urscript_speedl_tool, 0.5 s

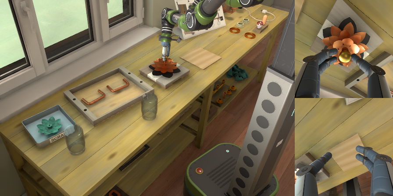R 302 891 1761, 0 100 0, 94 0 33, 59, tips 0 -39 145, 12 38 147, -12 37 147. L 114 930 1485, 0 100 2, -22 2 -97, 33, tips 0 26 146, 12 -24 146, -12 -24 147. Base. Camera 1059, 1 64 76, 100 -1 0

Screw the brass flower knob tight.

speedl(in_tool([0.000, 0.000, 0.000, 0.00, 0.00, 0.00]), a=5) # right
rq_move(134) # right
set_thumb([0.000, 0.000, 0.000]) # right
set_index([0.000, 0.000, 0.000]) # right
set_middle([0.000, 0.000, 0.000]) # right
speedl(in_tool([-0.001, 0.001, 0.001, 0.00, 0.00, -2.10]), a=5) # left
rq_move(193) # left
set_thumb([0.000, -0.002, -0.001]) # left
set_index([0.000, 0.000, 0.000]) # left
set_middle([0.000, 0.000, 0.000]) # left
set_base([0.000, 0.000, 0.000])
